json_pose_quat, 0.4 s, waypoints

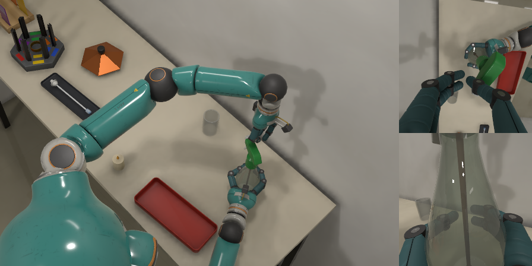R 576 217 98, 60 80 0, 80 -60 0, 20, tips 0 -21 139, 12 16 139, -12 17 139. L 583 221 275, 0 1 -100, -88 -47 -1, 3, tips 0 9 145, 12 -9 147, -12 -11 147. Base. Camera 63 -516 1607, 22 50 -84, 94 -33 5
{"right": {"position": [0.576, 0.217, 0.098], "rotation": [0.316, -0.633, -0.316, -0.632], "gripper": 0.020, "thumb": [0.000, -0.021, 0.139], "index": [0.012, 0.016, 0.139], "middle": [-0.012, 0.017, 0.139]}, "left": {"position": [0.583, 0.221, 0.275], "rotation": [0.004, -0.858, 0.514, 0.000], "gripper": 0.003, "thumb": [0.000, 0.009, 0.145], "index": [0.012, -0.009, 0.147], "middle": [-0.012, -0.011, 0.147]}, "base": [0.000, 0.000, 0.000]}

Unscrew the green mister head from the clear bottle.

{"right": {"position": [0.577, 0.216, 0.093], "rotation": [0.316, -0.635, -0.309, -0.634], "gripper": 0.006, "thumb": [0.000, 0.008, 0.124], "index": [0.012, -0.002, 0.130], "middle": [-0.012, -0.001, 0.130]}, "left": {"position": [0.574, 0.226, 0.274], "rotation": [0.004, -0.844, 0.536, 0.000], "gripper": 0.004, "thumb": [0.000, 0.010, 0.145], "middle": [-0.012, -0.009, 0.147]}, "base": [0.000, 0.000, -0.001]}
